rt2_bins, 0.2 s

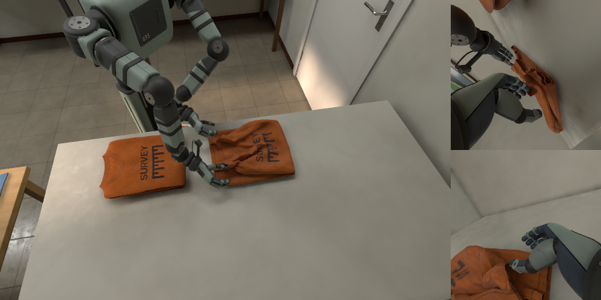R 586 -188 836, 67 65 -36, 70 -71 0, 44, tips 12 11 104, 18 67 105, 3 68 105, -11 68 102. L 408 -36 834, 64 63 -43, -70 72 0, 43, tips 12 -12 104, 18 -67 106, 3 -67 106, -11 -68 102. Base. Camera 843 -540 1701, -32 43 -84, 82 57 -2

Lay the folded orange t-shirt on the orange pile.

0 126 122 128 128 128 128 115 128 128 128 128 128 128 128 128 128 128 128 128 121 126 127 128 128 128 117 128 128 128 128 128 128 128 128 128 128 128 128 128 128 128
